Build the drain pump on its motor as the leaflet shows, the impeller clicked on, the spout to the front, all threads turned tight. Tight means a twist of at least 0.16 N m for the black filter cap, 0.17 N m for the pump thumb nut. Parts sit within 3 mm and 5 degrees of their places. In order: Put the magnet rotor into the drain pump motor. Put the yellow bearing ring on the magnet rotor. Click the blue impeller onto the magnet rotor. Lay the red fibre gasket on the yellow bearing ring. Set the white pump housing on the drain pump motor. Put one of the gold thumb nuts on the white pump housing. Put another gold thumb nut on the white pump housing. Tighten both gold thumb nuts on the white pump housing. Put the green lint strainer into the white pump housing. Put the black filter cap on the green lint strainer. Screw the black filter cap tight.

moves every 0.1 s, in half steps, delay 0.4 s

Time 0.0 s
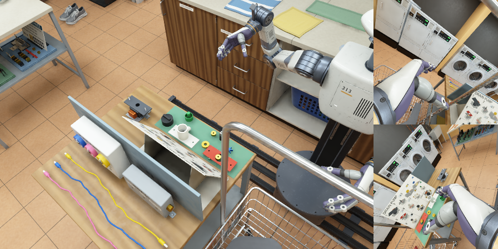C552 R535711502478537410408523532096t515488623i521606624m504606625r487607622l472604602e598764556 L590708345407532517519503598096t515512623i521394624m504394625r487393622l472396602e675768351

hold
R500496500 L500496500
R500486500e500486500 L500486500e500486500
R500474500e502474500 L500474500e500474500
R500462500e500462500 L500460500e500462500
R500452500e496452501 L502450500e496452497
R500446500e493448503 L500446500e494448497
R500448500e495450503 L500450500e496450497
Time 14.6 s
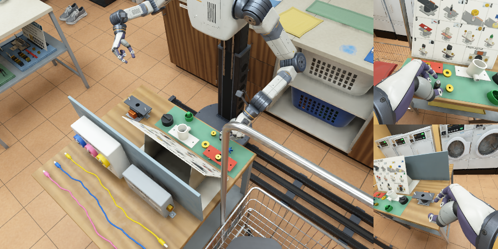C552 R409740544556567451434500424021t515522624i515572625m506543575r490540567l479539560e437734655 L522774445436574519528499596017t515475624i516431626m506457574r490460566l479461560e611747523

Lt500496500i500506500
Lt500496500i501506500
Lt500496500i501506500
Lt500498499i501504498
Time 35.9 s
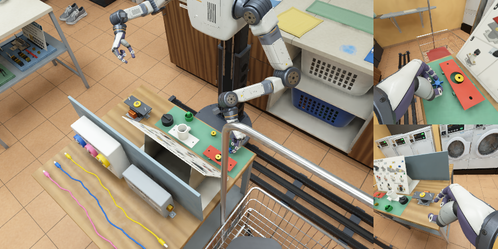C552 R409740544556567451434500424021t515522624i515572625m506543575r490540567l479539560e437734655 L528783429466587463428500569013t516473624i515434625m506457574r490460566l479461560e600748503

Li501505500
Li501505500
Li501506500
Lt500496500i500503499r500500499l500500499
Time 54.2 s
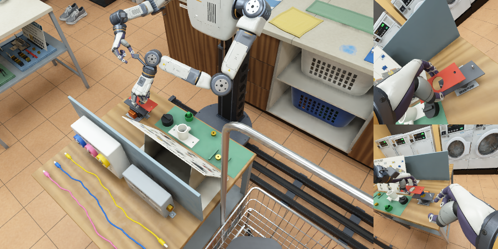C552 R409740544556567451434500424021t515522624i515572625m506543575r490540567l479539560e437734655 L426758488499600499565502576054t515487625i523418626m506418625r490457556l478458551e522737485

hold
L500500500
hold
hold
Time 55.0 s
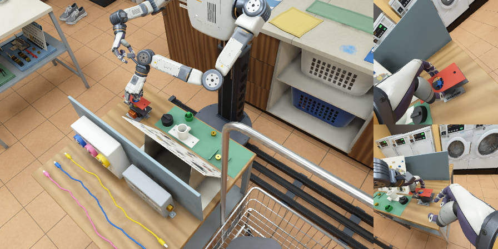C552 R409740544556567451434500424021t515522624i515572625m506543575r490540567l479539560e437734655 L419762494499600499565502576054t515487625i523418626m506418625r490457556l478458551e513731487

L498508500e499496494
L500504500
hold
hold
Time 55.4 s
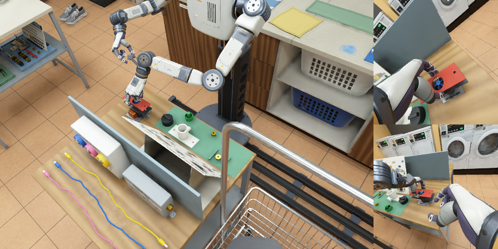C552 R409740544556567451434500424021t515522624i515572625m506543575r490540567l479539560e437734655 L419764494498600499565502576054t515487625i523418626m506418625r490457556l478458551e514730485

L500508500
L500518500
L500528500
L500532500
L500522500
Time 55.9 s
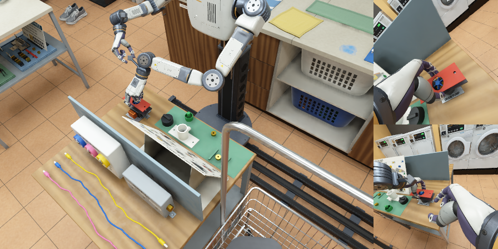C552 R409740544556567451434500424021t515522624i515572625m506543575r490540567l479539560e437734655 L418765494497600500565502576054t515487625i523418626m506418625r490457556l478458551e514730485

hold
hold
L500502500t500491499i500504500m500505499
Lt500497500i500502500m500502500
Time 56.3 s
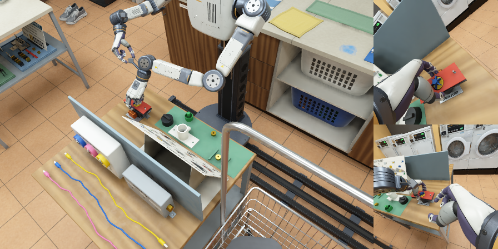C552 R409740544556567451434500424021t515522624i515572625m506543575r490540567l479539560e437734655 L418769494498600500565502576054t515487625i523418626m506418625r490457556l478458551e515732486

Lt500501500i500499500m500499500
Lt500503500i500497500m500497500
Lt500505500i500495500m500495500
Lt500507500i500493500m500493500r500500503l501502503
Lt500505500i500496500m500496500r500501504l501503504
Lr500502507l500502504
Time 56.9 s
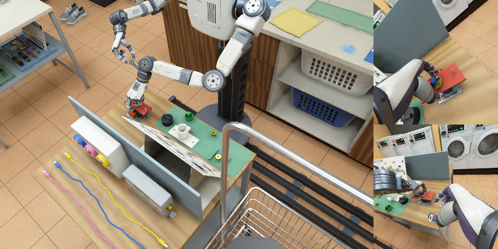C552 R409740544556567451434500424021t515522624i515572625m506543575r490540567l479539560e437734655 L418771494497600500565502576055t515488625i523418626m506418625r490457556l478458551e515732486

L500494500r500501504l501502503
L500470500r500500504l501502503
L505444497502500500500r500500502l501501503
L527434480507496507500r500500502
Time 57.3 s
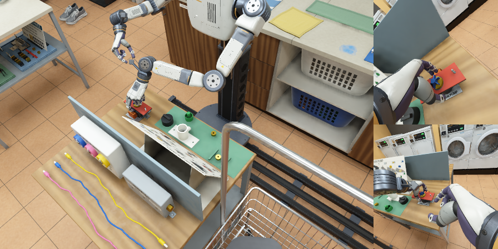C552 R409740544556567451434500424021t515522624i515572625m506543575r490540567l479539560e437734655 L418771494498600500565502576067t515494625i523412626m506412625r490458557l478459552e515732486

L557442460512492514500r500500502e560502451
L587468439519490523500l500499501e608522442
L605492425524488530500r500501501e644534448
L613508423525486532500l500499501e666536461
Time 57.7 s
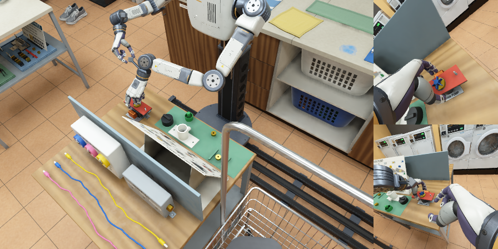C552 R409740544556567451434500424021t515522624i515572625m506543575r490540567l479539560e437734655 L418767494497600500565502576069t515495625i523411626m506411625r490459563l479462557e514731485

L611506424523484532500l500500501e668524476
L611506424523486532500e672510487
L611506424521486534500e673496497
L613506423521486534500e671480507
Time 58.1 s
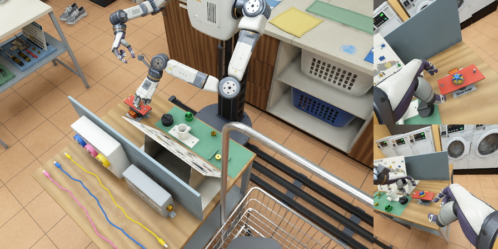C552 R409740544556567451434500425021t515522624i515572625m506543575r490540567l479539560e437734655 L434758483482598511560502580069t515495625i523411626m506411625r490459566l479461559e535734474

L611506424521486536500e662466515
L609512426519486535500e650454522
L602518431517486533500e630448524
L581518446514490527500
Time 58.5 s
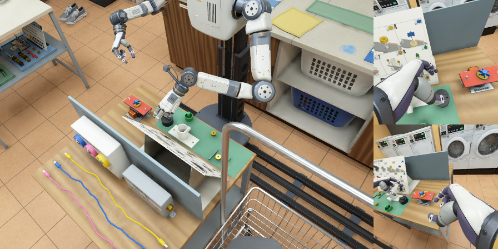C552 R409740544556567451434500425021t515522624i515572625m506543575r490540567l479539560e437734655 L456759468458588523551501586069t515495625i523411626m506411625r490460566l479461560e570737471

L557518460509492518500
L528512478504496511500
L509506493
L500500500
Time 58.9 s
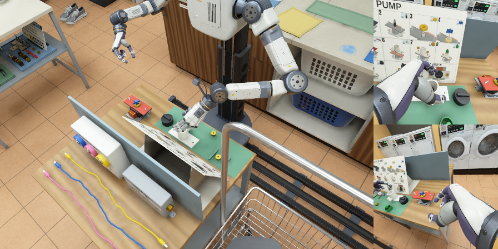C552 R410740544556567451434500425021t515522624i515572625m506543575r490540567l479539560e437734655 L477760453436571529542500591069t515495625i523411626m506411625r490460566l479461560e600728475

hold
hold
hold
hold
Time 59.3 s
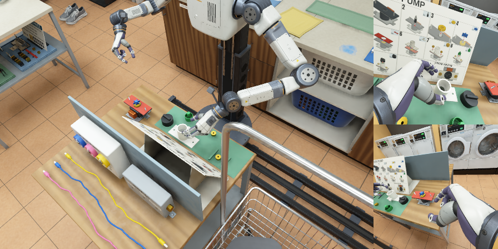C552 R409740544556567451434500425021t515522624i515572625m506543575r490540567l479539560e437734655 L484763448429564530539500592069t515495625i523411626m506411625r490460566l479461560e608724477

L498502500
hold
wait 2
L489516504
L478530509
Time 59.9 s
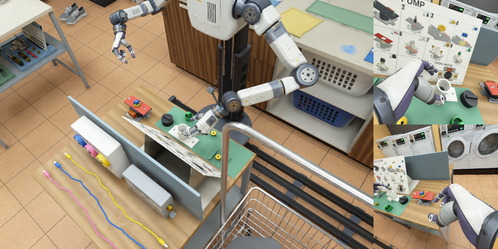C552 R409740544556567451434500424021t515522624i515572625m506543575r490540567l479539560e437734655 L484763448429564530539500592069t515495625i523411626m506411625r490460566l479461560e608724477

L472538512500500498500
L474536512
L478534511
L483526507
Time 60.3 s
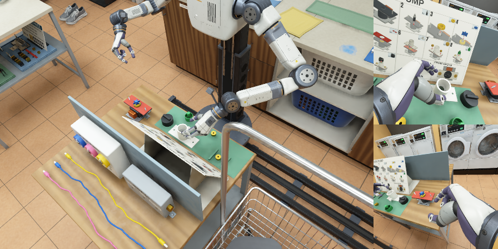C552 R409740544556567451434500424021t515522624i515572625m506543575r490540567l479539560e437734655 L483765448429564530539500592069t515495625i523411626m506411625r490460566l479461560e607725477

L489514504
hold
hold
hold
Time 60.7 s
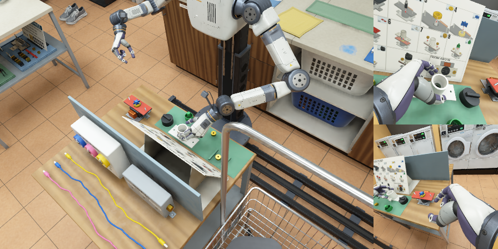C552 R409740544556567451434500424021t515522624i515572625m506543575r490540567l479539560e437734655 L478771450430565530539500592069t515495625i523411626m506411625r490460566l479461560e602732480

hold
hold
L502500498
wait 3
Lt500496500i500503500m500505500
hold
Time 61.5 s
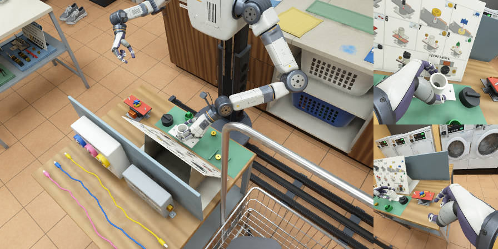C552 R409740544556567451434500424021t515522624i515572625m506543575r490540567l479539560e437734655 L477773451430565530539500592069t515495625i523411626m506411625r490460566l479461560e600734480

Lt500496500i500503500m500505500
Lt500496500i500503500m500505500
Lt500496500i500503500m500505500
Lt500496500i500503500m500505500
Lt500496500i500504500m500505500
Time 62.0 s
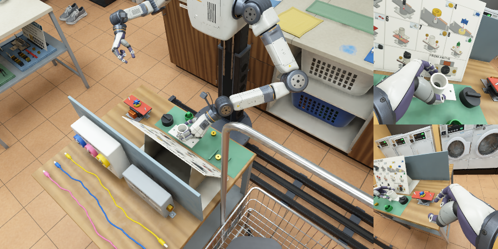C552 R409740544556567451434500424021t515522624i515572625m506543575r490540567l479539560e437734655 L477773451430565530539500592063t515493625i523413626m506415625r490460566l479461560e600734480

Lt500496500i500504500m500505500
Lt500496500i500504500m500501500
Lt500501500i500505500m500499500
Li500505500
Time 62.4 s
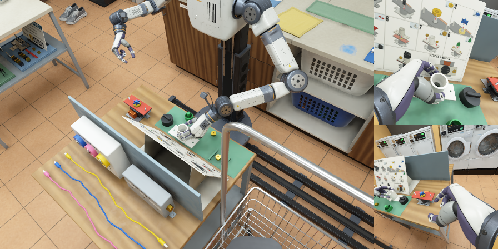C552 R409740544556567451434500424021t515522624i515572625m506543575r490540567l479539560e437734655 L477773451430565530539500592055t515488625i523417626m506421626r490460566l479461560e600734480

Li500506500
Lt500495499i500502499m500503499
Lt501487499i500504499m500506499r500499498l500499498
Lt501481497i499507498m500509498r500500497l501500497
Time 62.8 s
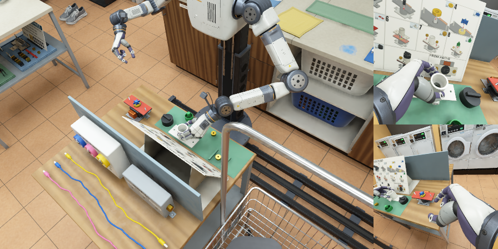C552 R409740544556567451434500424021t515522624i515572625m506543575r490540567l479539560e437734655 L477773451430565530539500592049t515486625i523422626m506422626r490460566l479461560e600734480

Li499509498l501500497
Lt501482497i499511498m500509498r500500497l501499497
Lr500500497l501500498
L498484502l500500498
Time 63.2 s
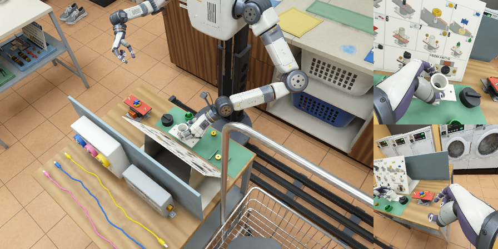C552 R409740544556567451434500424021t515522624i515572625m506543575r490540567l479539560e437734655 L477773451430565530539500592048t515486624i524424626m506423625r490460566l479461560e600734480

L497456504i499510499r500500497l500500498
L487424508
L473400520r500499497l500499498e483488477
L450402537e457508479
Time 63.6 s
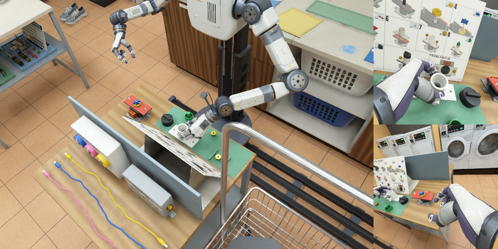C552 R409740544556567451434500424021t515522624i515572625m506543575r490540567l479539560e437734655 L477773451430565530539500592046t515484624i524424625m506424625r490460561l479460555e600734480

L427424553e427534489
L406454568r499499499l500499498e400552503
L397478575e386556517
L395492577e380554528
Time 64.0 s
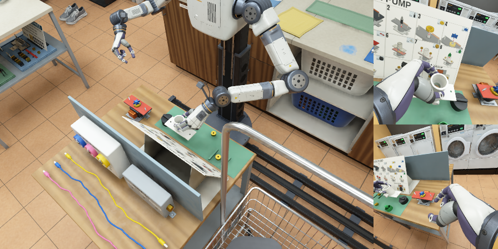C552 R410740544556567451434500424021t515522624i515572625m506543575r490540567l479539560e437734655 L473757454430565530539500592046t515485624i524424626m506424625r491459558l479460553e599732478

L397500577r500499499e381548534
L397500577e383538538
L397498577e382526542
L401496574e390516541
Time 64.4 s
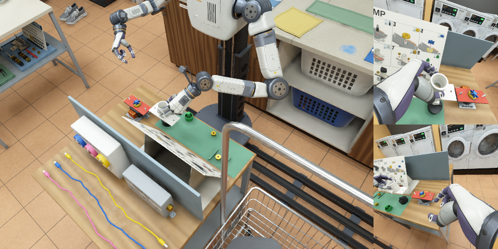C552 R409740544556567451434500424021t515522624i515572625m506543575r490540567l479539560e437734655 L454748467430565530539500592046t515485624i524424626m506424625r490459557l478459551e581741477

L408494569e400508541
L429500554e424502535
L459514532e460502524
L484520514
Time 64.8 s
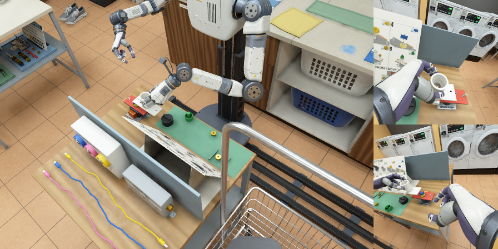C552 R409740544556567451434500424021t515522624i515572625m506543575r490540567l479539560e437734655 L433748483430565530539500592046t515485624i524424626m506424625r490458556l478459551e556749485

L495512503
hold
hold
hold
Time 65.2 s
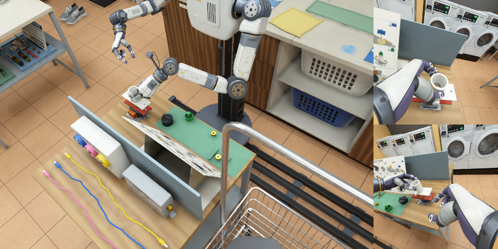C552 R409740544556567451434500424021t515522624i515572625m506543575r490540567l479539560e437734655 L420750493430565530539500592046t515485624i524424626m506424625r490458556l478459551e541750492

L500506500500498498500
L500512498501498496500
L500514500
L498512500
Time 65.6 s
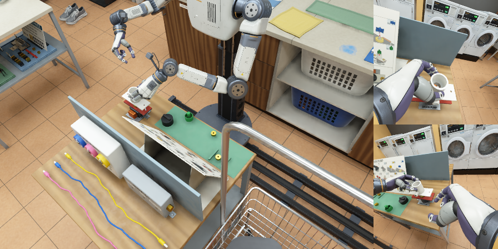C552 R409740544556567451434500424021t515522624i515572625m506543575r490540567l479539560e437734655 L420750493430565530539500592046t515485624i524424626m506424625r490458556l478459551e541750493

hold
L500502500
Lt503482497r500499499
hold
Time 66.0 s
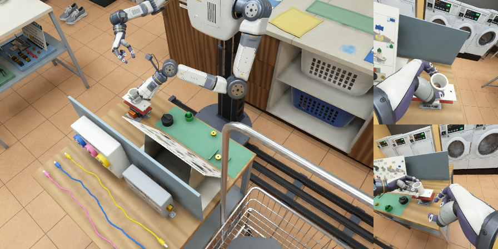C552 R409740544556567451434500424021t515522624i515572625m506543575r490540567l479539560e437734655 L420753493431566529538499592046t515485624i524424626m506424625r490458556l478459551e540751494

hold
L502508500
L502516500
L500526500
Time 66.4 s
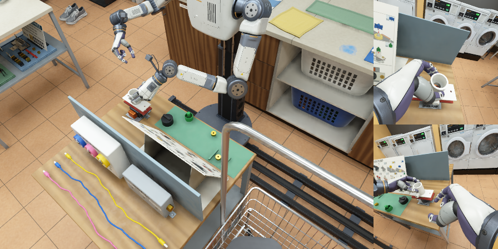C552 R409740544556567451434500424021t515522624i515572625m506543575r490540567l479539560e437734655 L420753493431566529538499592046t515485624i524424626m506424625r490457556l478459551e541751494

L500530498
L502528498t499482497
L505518497
Lt495482497
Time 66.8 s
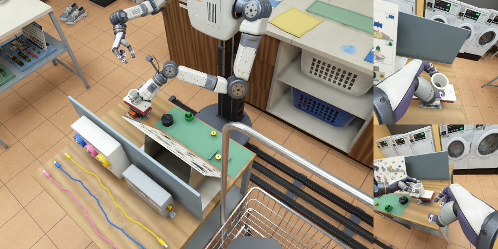C552 R409740544556567451434500424021t515522624i515572625m506543575r490540567l479539560e437734655 L420755493430566529538499592046t517485624i524424626m506424625r490457556l478459551e541751494

hold
Lt494481497
L503506494
L503494494
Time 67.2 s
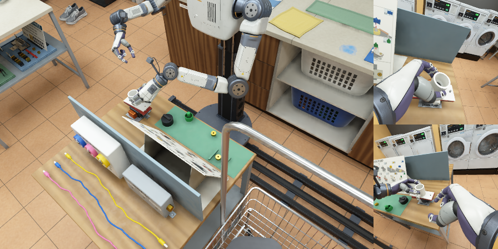C552 R409740544556567451434500425021t515522624i515572625m506543575r490540567l479539560e437734655 L419757494430565529538500592045t520485624i524424626m507425625r490457556l478459551e542752495

L503482494e494492485
L503472494e494490485
L502474498
L502486500
hold
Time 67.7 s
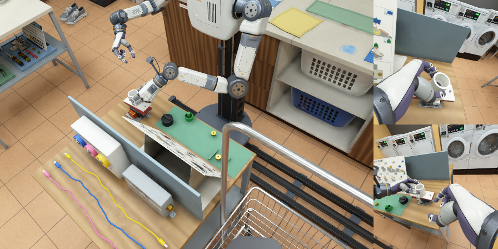C552 R409740544556567451434500425021t515522624i515572625m506543575r490540567l479539560e437734655 L419757494430566529538499592045t517485625i524425626m506425625r490457556l478459551e542752495

Lt503482497
hold
L500498500502500500500
L500498500508496501500
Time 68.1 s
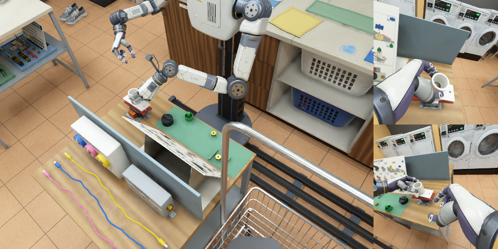C552 R409740544556567451434500424021t515522624i515572625m506543575r490540567l479539560e437734655 L420753493431566529538499593045t513485624i524425626m506424625r490457556l478459551e541751493

L500500498515492504500
L500506498515492504500
L500510498510496504500
L500506500504498501500
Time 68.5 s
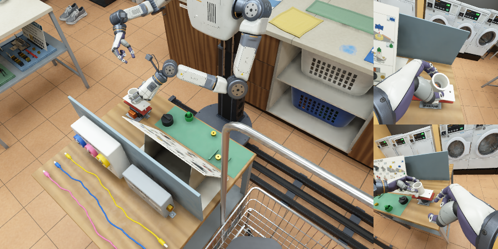C552 R409740544556567451434500424021t515522624i515572625m506543575r490540567l479539560e437734655 L420753493431566529538499592045t514485624i524425626m506424625r490457556l478459551e541751493

hold
hold
L500500500
Lt503482497m500509497
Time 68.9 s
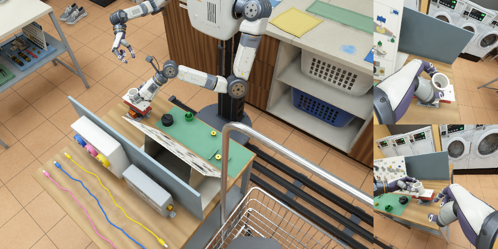C552 R409740544556567451434500424021t515522624i515572625m506543575r490540567l479539560e437734655 L420753493428561532534491594045t514485624i524425626m506424625r490457556l478459551e541752496

hold
L502502500498502502500
hold
L502500498500502502500
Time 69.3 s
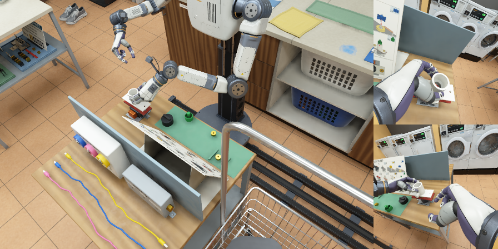C552 R409740544556567451434500424021t515522624i515572625m506543575r490540567l479539560e437734655 L420754493428561532534490594045t514485624i524425626m506424625r490457556l478459551e541752496

hold
hold
hold
L502502500497502504500
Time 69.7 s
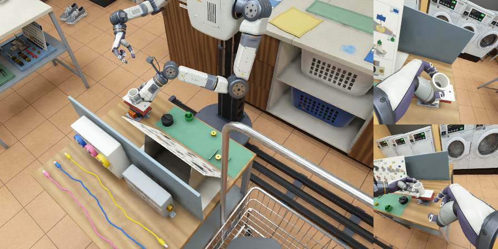C552 R409740544556567451434500424021t515522624i515572625m506543575r490540567l479539560e437734655 L420754493428561532534492594045t515485625i524425626m506425625r490457556l478459551e542752496

L502502500497504506500
L502502500497504506500
hold
hold
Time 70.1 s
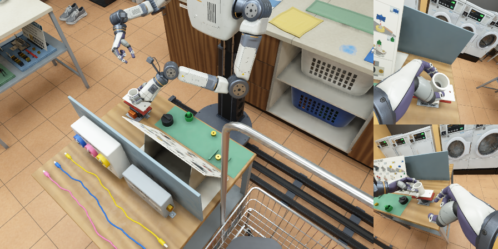C552 R409740544556567451434500424021t515522624i515572625m506543575r490540567l479539560e437734655 L420754492427560533535492593045t515485625i524425626m506425625r490457556l478459551e542752496

hold
hold
L500508500
L500516500502500500500
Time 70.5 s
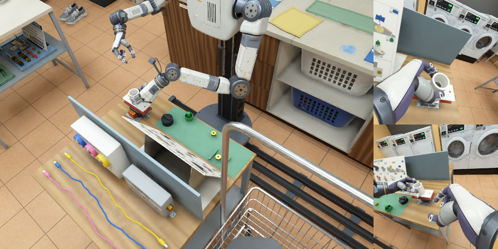C552 R409740544556567451434500424021t515522624i515572625m506543575r490540567l479539560e437734655 L420754492426559533537495593045t515485625i524425626m506425625r490457556l478459551e544752495

L500524500
L500528500
L500520500
hold
hold
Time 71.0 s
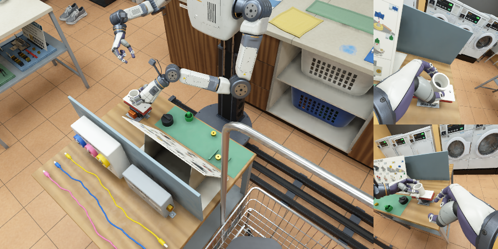C552 R409740544556567451434500424021t515522624i515572625m506543575r490540567l479539560e437734655 L420756492426558534537494593045t515485625i524425626m506425625r490457556l478459551e544753496

Lt501486498i499507499m500506499
Lt500495500i500502500m500502500
Lt500501500i500499500m500499500
Lt500503500i500497500m500497500
Lt500505500i500495500m500495500
Lt500509500i500489500m500490500r500502504l500500503
Lt500506500i500492500r500501503l500501503
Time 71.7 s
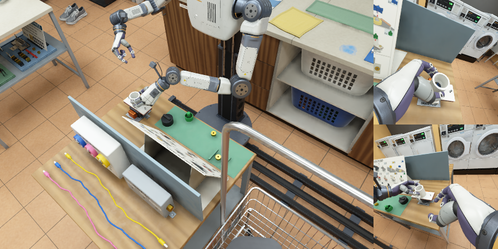C552 R409740544556567451434500424021t515522624i515572625m506543575r490540567l479539560e437734655 L420760492426558534537494593046t515486625i524424626m506425625r490457556l478459551e545754497

Lt500502499r500502507l501502506
L500496500r500501504l500501503
L500480500t500499500
L504460499498500498500r500500502l500500502e491490480
L513454492493510491500
